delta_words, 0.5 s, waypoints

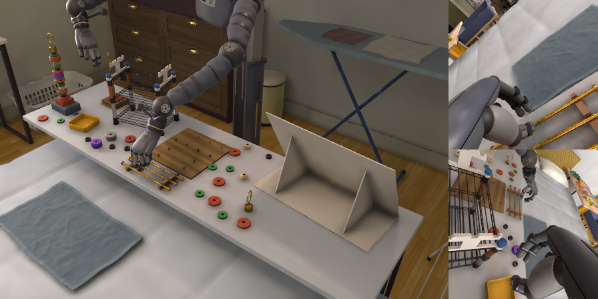R -522 707 1650, 0 100 0, 47 0 -88, 27, tips 15 26 124, 24 68 125, 6 68 125, -10 40 66, -21 39 60. L -283 920 1240, 0 100 1, 62 -1 78, 15, tips 15 -32 125, 23 -62 125, 6 -62 125, -10 -41 66, -21 -39 60. Base. Camera 982, 0 57 82, 100 0 0

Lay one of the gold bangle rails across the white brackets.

R left 23 away 8 cw 4 close 1t500501500i500500500m500500500r500500500l499500500 L right 1 down 4 tipaway 0 close 1t500500500i500501500m500500500r500500500l501500499 B500500500
